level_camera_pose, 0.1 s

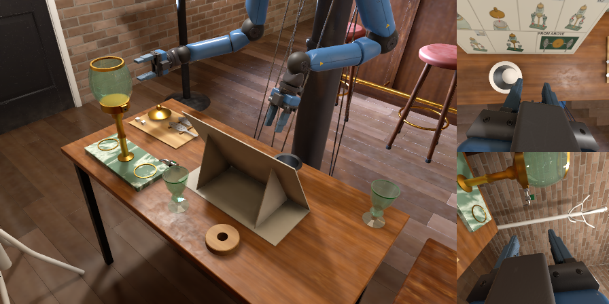R -340 556 1293, -68 0 -74, 0 -100 -1, 62. L 168 638 1022, -30 93 -23, -61 0 79, 42. Base. Camera 1551, 1 59 80, 100 -2 0
R415639573432500426500400499062 L542659506470593477439500579042 B500500500

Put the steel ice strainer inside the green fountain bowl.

L549666503473593474430500571042
